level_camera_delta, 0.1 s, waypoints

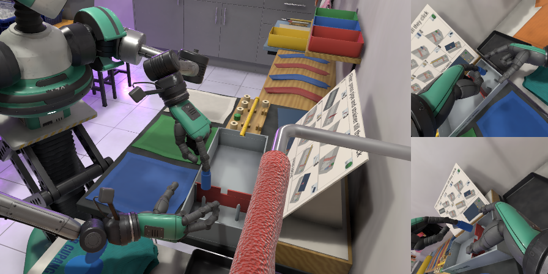R -3 522 518, 54 3 84, 84 5 -55, 95, tips 16 -9 124, 23 100 126, 6 103 125, -10 40 66, -21 39 60. L -23 479 604, -11 99 1, -85 -10 52, 0, tips 33 -78 95, 29 -110 121, 5 -41 64, -10 -38 59, -22 -37 55. Base. Camera 664, 3 57 82, 100 -4 0

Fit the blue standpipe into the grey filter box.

R501499502499499500485t500510501i501492499m500491500r500499499l500500500 L500500499499500501500t500500499i500501500m500500500r500501500l500500500 B500500501
